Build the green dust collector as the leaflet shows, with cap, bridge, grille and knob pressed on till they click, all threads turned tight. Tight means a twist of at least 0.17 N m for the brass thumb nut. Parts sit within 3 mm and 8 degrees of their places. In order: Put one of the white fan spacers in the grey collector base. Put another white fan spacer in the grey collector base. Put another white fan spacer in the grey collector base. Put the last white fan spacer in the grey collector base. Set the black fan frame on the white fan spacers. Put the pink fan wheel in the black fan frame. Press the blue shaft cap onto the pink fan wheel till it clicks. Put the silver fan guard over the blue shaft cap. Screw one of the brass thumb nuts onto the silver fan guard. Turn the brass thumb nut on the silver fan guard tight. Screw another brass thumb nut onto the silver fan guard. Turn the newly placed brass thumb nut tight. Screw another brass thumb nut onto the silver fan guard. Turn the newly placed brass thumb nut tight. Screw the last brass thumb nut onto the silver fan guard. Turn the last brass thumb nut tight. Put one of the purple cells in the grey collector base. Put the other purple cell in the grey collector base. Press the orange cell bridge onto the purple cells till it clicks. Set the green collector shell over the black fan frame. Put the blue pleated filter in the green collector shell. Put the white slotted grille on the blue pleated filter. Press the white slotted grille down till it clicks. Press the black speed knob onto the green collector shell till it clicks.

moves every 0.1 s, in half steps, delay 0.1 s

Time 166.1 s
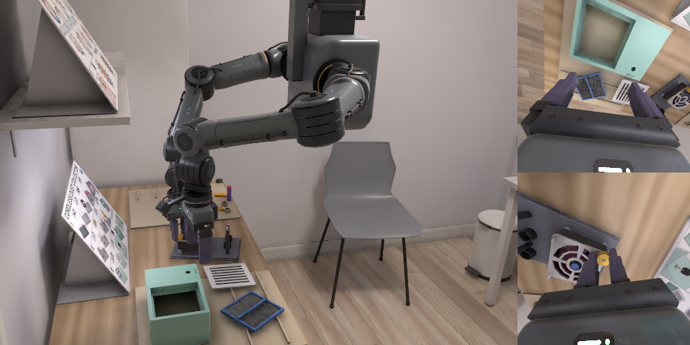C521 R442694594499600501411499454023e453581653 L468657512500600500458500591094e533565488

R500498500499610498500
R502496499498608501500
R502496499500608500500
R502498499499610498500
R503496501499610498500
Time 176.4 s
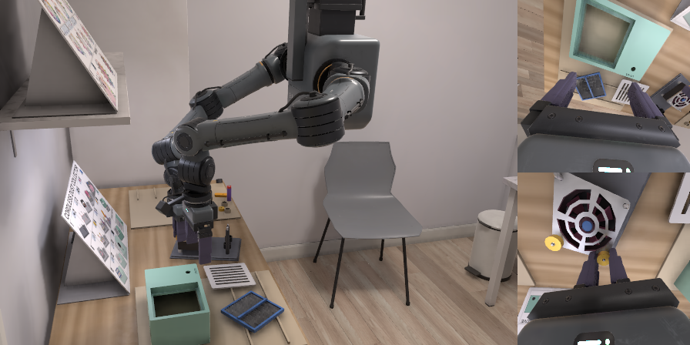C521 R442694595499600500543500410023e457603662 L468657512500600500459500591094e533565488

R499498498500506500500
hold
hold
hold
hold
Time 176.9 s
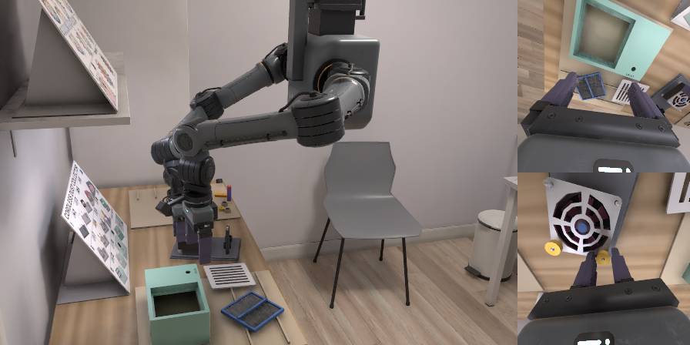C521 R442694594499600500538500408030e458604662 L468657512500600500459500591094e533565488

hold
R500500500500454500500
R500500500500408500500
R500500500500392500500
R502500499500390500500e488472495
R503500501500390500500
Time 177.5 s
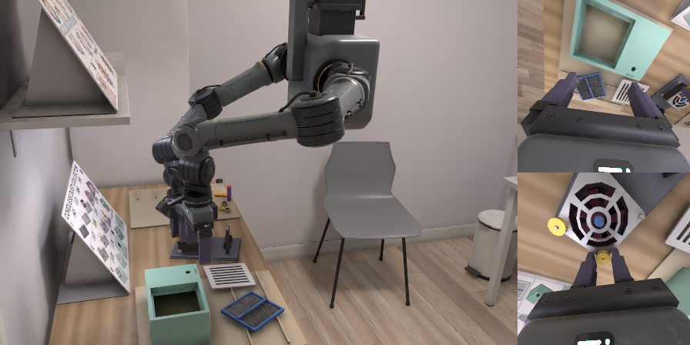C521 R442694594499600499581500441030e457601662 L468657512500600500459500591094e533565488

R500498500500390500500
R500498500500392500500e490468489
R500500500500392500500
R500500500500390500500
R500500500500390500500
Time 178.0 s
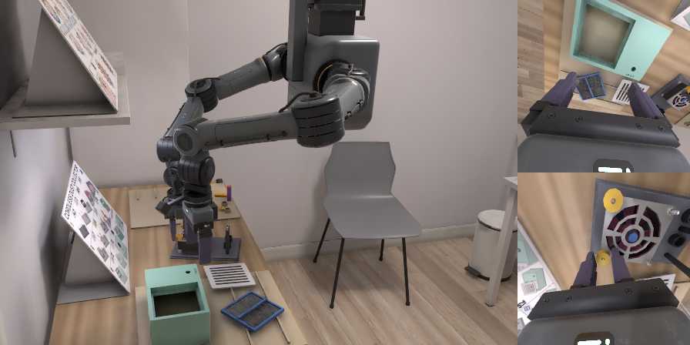C521 R442694594500600499591500540030e454592660 L468657512500600500458500591094e533565488

R500500500500392500500
R498500501500392500500e497462481
R500498500501390502500
R500498500500390500500
R500500500500392500500
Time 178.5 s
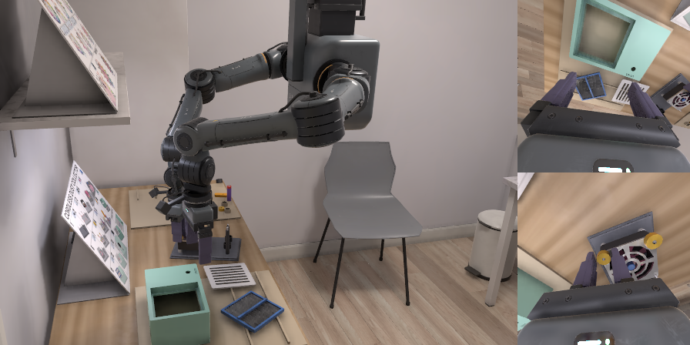C521 R442694594500600500510500599030e453583655 L468657512500600500458500591094e533565488

R500500500500392500500
R500500500500390500500e502486490
R500500500500390500500e500500500
R498500501500392500500e500500500
R500500500500392500500e500498500
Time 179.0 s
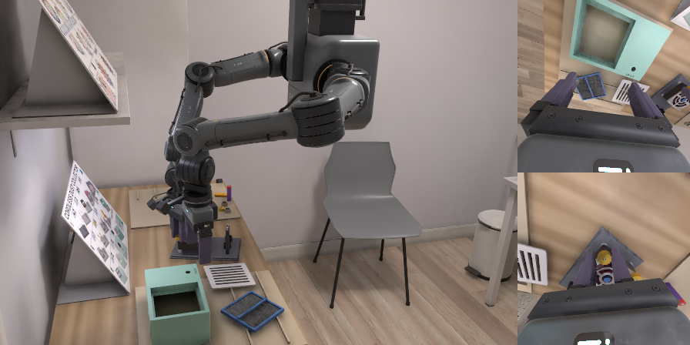C521 R442694595500600501414500550030e454578651 L468657512500600500459500591094e533565488

R500500500500390500500e500498504
R500500500500390500500e499502503
R500500500500390500500e499502503
R500500500500392500500e499500498
R500500500500392500500e500496496
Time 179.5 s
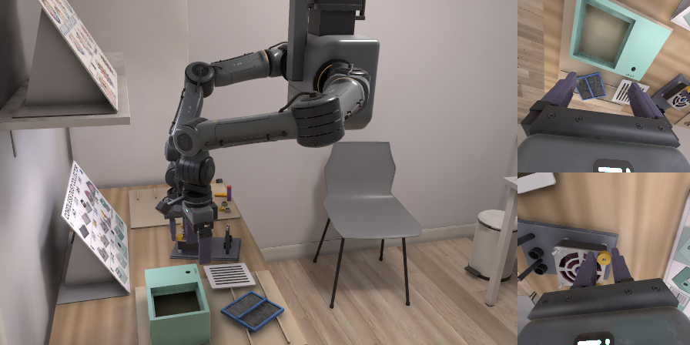C521 R442694594499600500409500460030e453578652 L468657512500600500459500591094e533565488

R500500500500390500500
R500500500500390500500
R499498498500398500489
R500500500500434500500
R500500500500472500500
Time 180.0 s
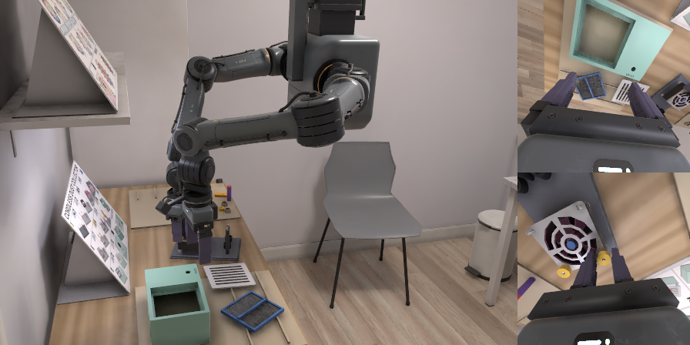C521 R442694594499600500486500401030e455573648 L468657512500600500458500591094e533565488

hold
hold
hold
R499498498500500500494
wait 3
R499498498500546500500
R499498498500594500500
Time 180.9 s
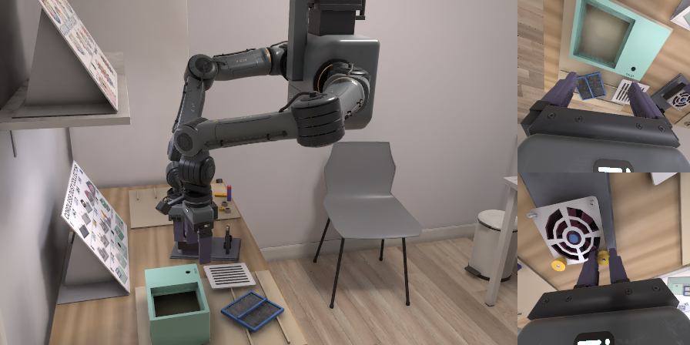C521 R442694595499600500494500400022e455572647 L468657512500600500459500591094e533565488

R502500499498610501500
R502500499498610501500
R502500499497608499500
R502500499497610499500
R502500499499610498500
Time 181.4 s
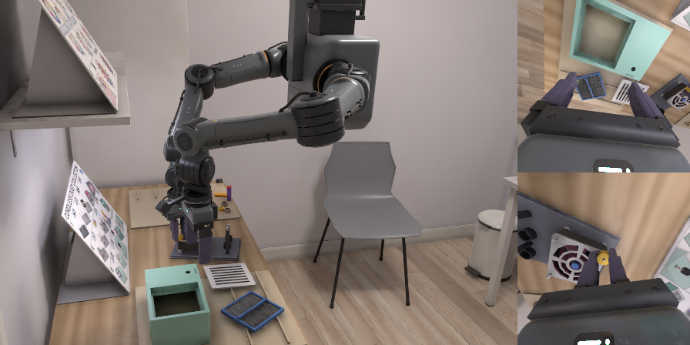C521 R442694594499600500411499454022e453580653 L468657512500600500458500591094e533565488

R502500499500608500500
R502500499500608500500
R502498499499610498500
R502498499499610498500
R502498499500608500500
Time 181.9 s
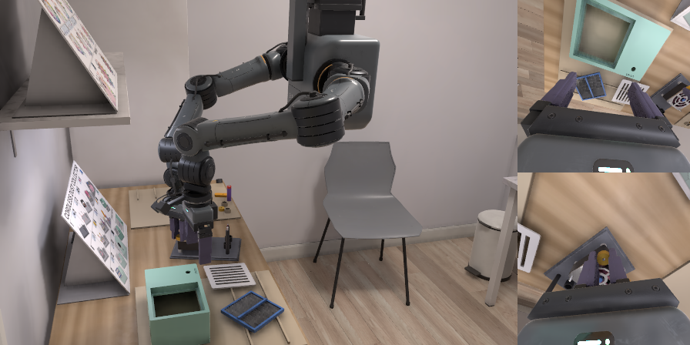C521 R442694594500600501422500562022e454591658 L468657512500600500458500591094e533565488

R502498499500608500500
R502498499498610501500
R502498499498610501500
R502498499499610498500
R502498499499608498500
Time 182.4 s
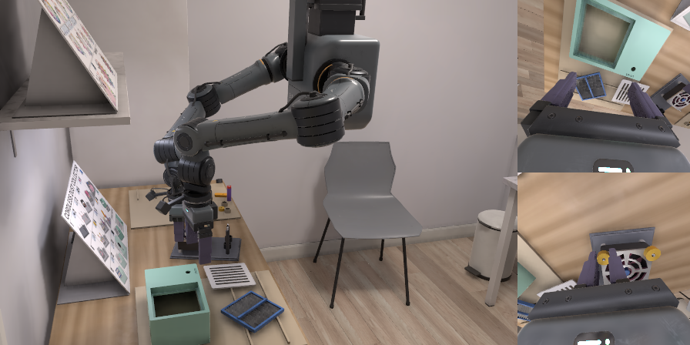C521 R442694594500600500515500599022e456599661 L468657512500600500458500591094e533565488

R502498499499608498500e504512507
R502498499497610499500e498502505
R502498499497610499500e496498506
R502498499500610500500
R502498499500610500500e502506504
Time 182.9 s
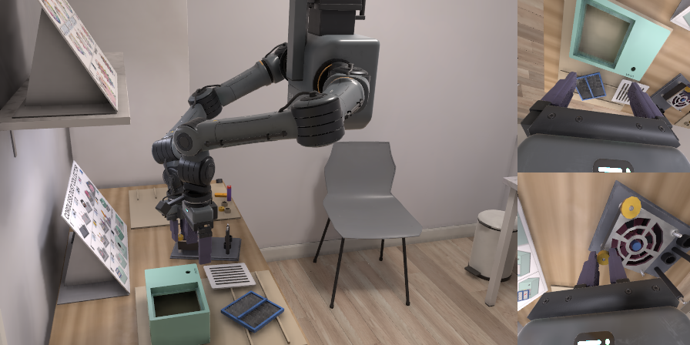C521 R442694594500600500593500537022e457602662 L468657512500600500458500591094e533565488

R502498499499610498500e499498503
R500498500499608498500e499502503
R500498500500608500500e499500503
R500498500498610501500e496496502
R500498500498610501500e499500503
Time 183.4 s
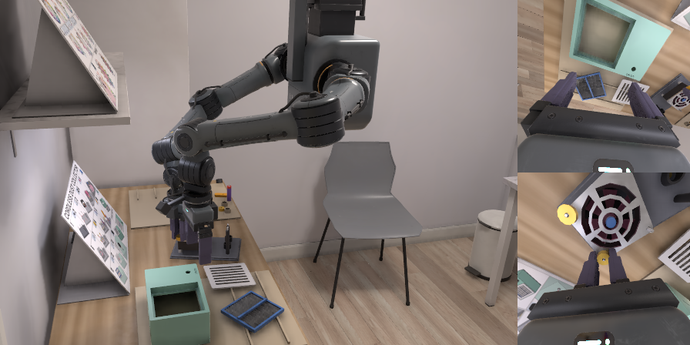C521 R442694594499600500579500439022e457602662 L468657512500600500458500591094e533565488

R500498500500602500510
R500498500499566498508
R500498500500528500500
R500498500500508500500
hold
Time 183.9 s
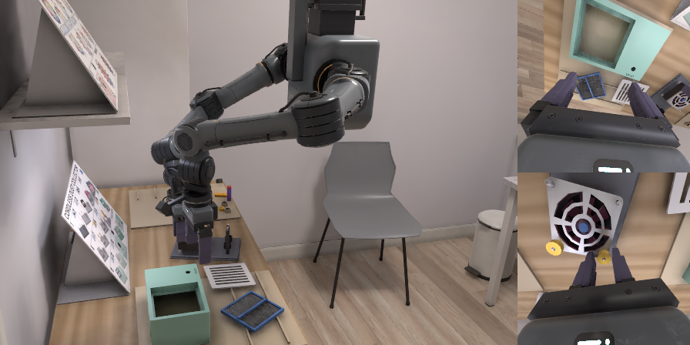C521 R442694594499600500538500407030e458604662 L468657512500600500459500591094e533565488

hold
hold
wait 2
R500500500500454500500
R500500500500406500500
R500500500500390500500e487470496
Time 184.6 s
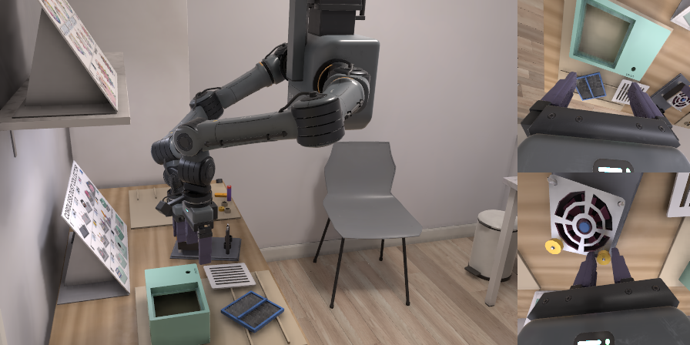C521 R442694594499600499550500414030e457603662 L468657512500600500459500591094e533565488

R500500500500392500500
R500500500500392500500
R500498500500390500500
R500498500500390500500
R500500500500392500500e494466488
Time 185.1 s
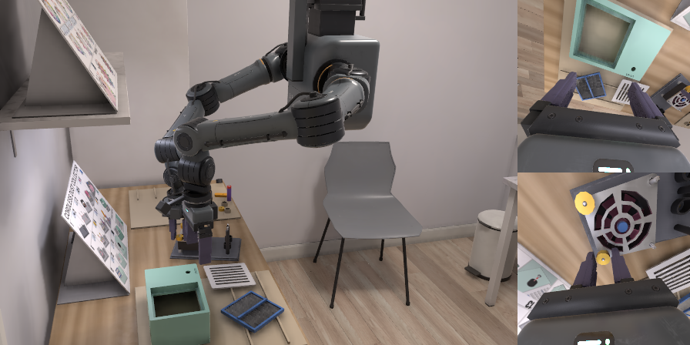C521 R442694594500600499599500511030e454594660 L468657512500600500458500591094e533565488

R500500500500390500500
R500500500500390500500
R500500500500392500500
R500498500500392500500
R500498500501390502500e498464483
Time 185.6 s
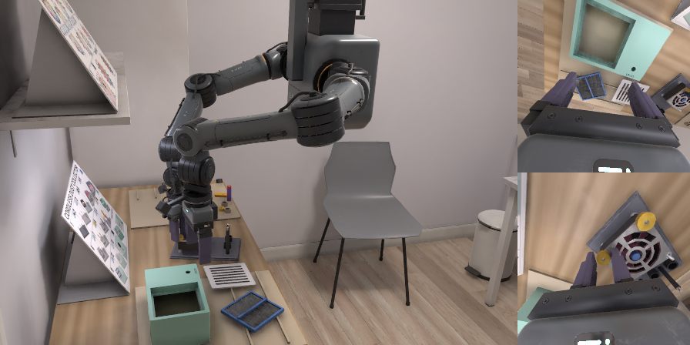C521 R442694595501600500550500587030e453587657 L468657512500600500459500591094e533565488

R500500500500390500500
R500500500500392500500
R500500500500392500500
R500500500500390500500e503482492
R500500500500390500500e501494497
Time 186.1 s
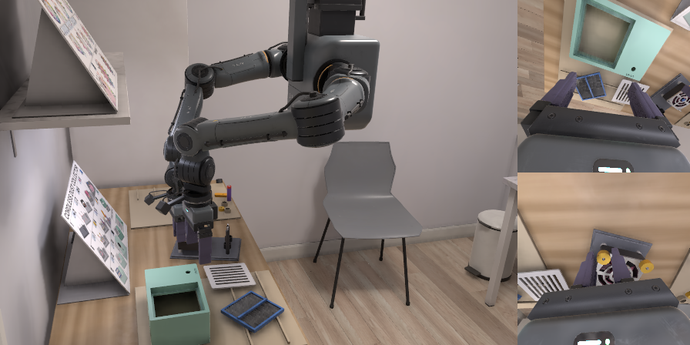C521 R442694595500600501450499587030e453579652 L468657512500600500458500591094e533565488

R498500501500392500500e500498500
R500500500500392500500e499502503
R500500500500390500500e499502503
R500500500500390500500e499502503
R500500500500390500500e499500503
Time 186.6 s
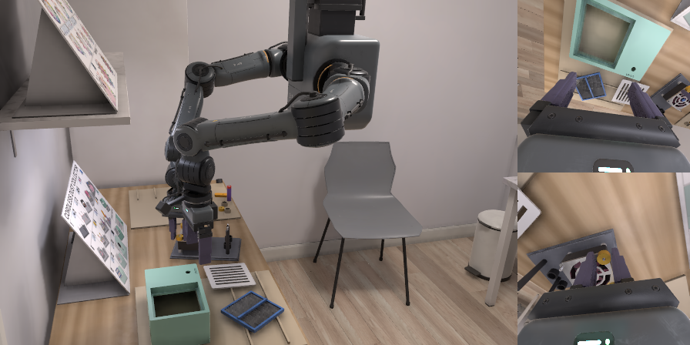C521 R442694594500600500400500501030e453578652 L468657512500600500459500591094e533565488

R500500500500392500500e500496500
R500500500500392500500e500494496
R500500500500390500500
R502500499500390500500
R499498498500398500488
